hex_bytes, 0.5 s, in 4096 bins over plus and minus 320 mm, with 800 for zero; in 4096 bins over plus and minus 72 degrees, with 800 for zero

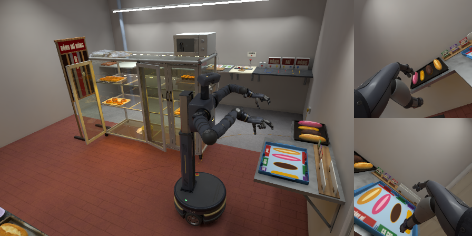R 556 729 1307, 47 86 -18, 81 -50 -30, 96, tips 15 -12 123, 24 105 124, 6 106 125, -10 40 66, -22 39 60. L 724 730 1757, 47 87 -17, -81 50 30, 68, tips 15 -5 124, 24 -88 126, 6 -88 125, -10 -40 66, -21 -39 60. Base. Camera 959, -2 42 91, 100 5 0

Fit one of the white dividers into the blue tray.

8008008008008008000008008008008008008008008008008008008008008008008008008008008008004B8800800800800800800800800800800800800800800800BBA7C1729
